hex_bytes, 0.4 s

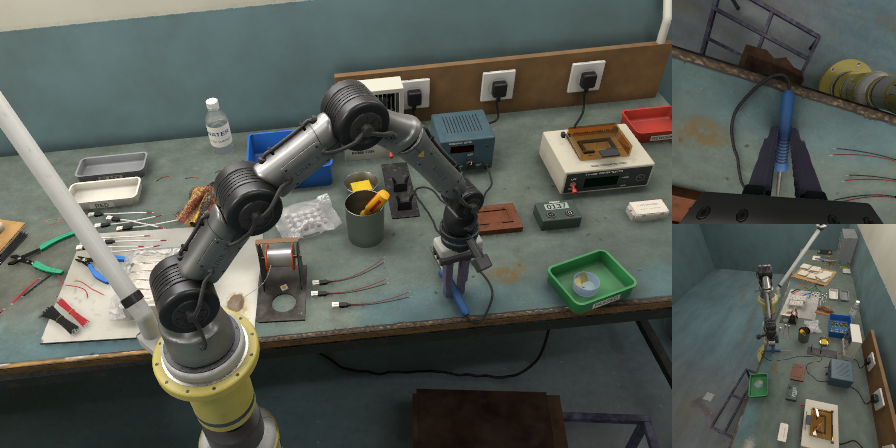R 163 927 785, 0 100 0, -96 0 -27, 17. Camera 942, -5 68 73, 100 7 0

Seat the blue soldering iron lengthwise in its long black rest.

6A580E5558047FF81CFFF
